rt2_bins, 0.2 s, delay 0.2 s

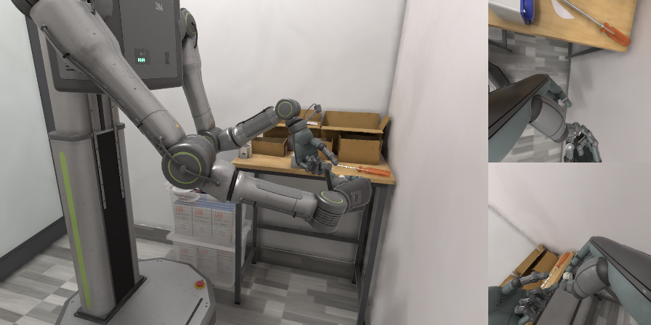R 689 104 821, -30 94 -13, 95 31 5, 6, tips 18 40 148, 19 73 149, 8 53 75, -12 51 67, -26 50 60. L 659 171 830, 72 -60 -35, 5 -45 89, 24, tips 18 -27 148, 18 -84 149, 7 -52 87, -12 -47 77, -25 -46 70. Camera 635 -775 1136, -26 91 -31, 96 28 2

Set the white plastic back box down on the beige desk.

0 129 129 134 126 115 133 255 128 128 128 128 128 128 128 128 128 128 128 128 128 128 128 117 156 137 146 110 139 159 128 134 128 128 122 128 128 128 128 128 128 128 128 127 128
